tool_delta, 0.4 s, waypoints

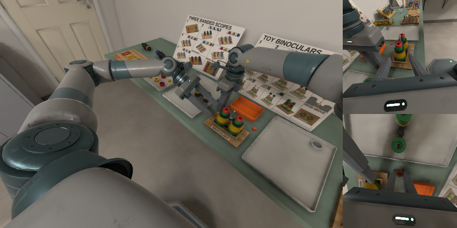R 255 480 485, 0 100 0, 75 0 66, 24. L 176 420 414, 74 50 -45, -53 1 -85, 64. Base. Camera 495, 0 74 67, 100 0 0

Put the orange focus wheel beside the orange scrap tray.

R500500501500500500512 L500500500500500500500 B500500500
